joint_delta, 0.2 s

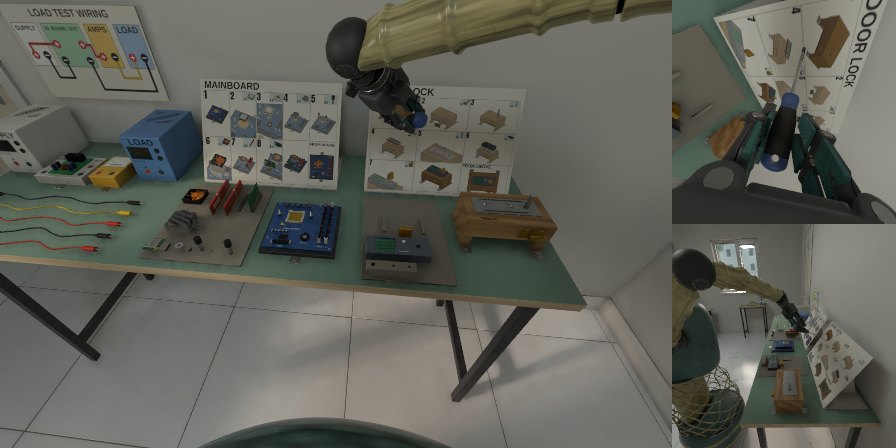R joints 132 16 59 99 85 90 21, 805 -40 1067, 54 -50 -68, 56 -39 73, 32. Torso joints 488. Camera 132 13 1342, 73 12 -68, 16 -99 0

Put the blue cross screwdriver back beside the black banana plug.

R476465535474503490673468
